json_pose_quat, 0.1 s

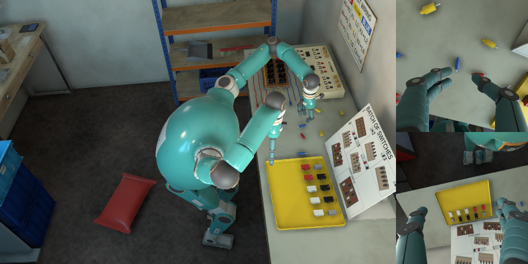R 320 -190 1153, 0 0 -100, 0 100 0, 126, tips 0 -75 146, 12 74 147, -12 74 147. L 483 215 908, -1 0 -100, 44 -90 0, 36, tips 0 27 145, 12 -26 146, -12 -26 146. Base. Camera 299 -1040 2188, -20 64 -74, 98 17 -12
{"right": {"position": [0.320, -0.190, 1.153], "rotation": [0.000, 0.000, 1.000, 0.000], "gripper": 0.126, "thumb": [0.000, -0.075, 0.146], "index": [0.012, 0.074, 0.147], "middle": [-0.012, 0.074, 0.147]}, "left": {"position": [0.483, 0.215, 0.908], "rotation": [0.001, -0.974, -0.226, 0.003], "gripper": 0.036, "thumb": [0.000, 0.027, 0.145], "index": [0.012, -0.026, 0.146], "middle": [-0.012, -0.026, 0.146]}, "base": [0.000, 0.000, 0.000]}

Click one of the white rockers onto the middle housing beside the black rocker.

{"left": {"position": [0.487, 0.201, 0.908], "rotation": [-0.002, -0.973, -0.229, 0.003], "middle": [-0.012, -0.027, 0.146]}}
